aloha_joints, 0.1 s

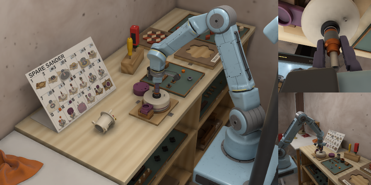R joints 31 27 33 114 -35 51 -28, 505 -43 934, 1 -1 -100, 50 -87 1, 27. Torso joints 476. Base. Camera -183 1172 1948, 44 -67 -60, -84 -54 -1
[0.534, 0.475, 0.570, 1.995, -0.608, 0.887, -0.496, 0.37, 0.476, 0.000, 0.000, 0.000]

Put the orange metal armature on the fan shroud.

[0.530, 0.479, 0.566, 2.000, -0.611, 0.875, -0.488, 0.00, 0.476, 0.000, 0.000, 0.000]
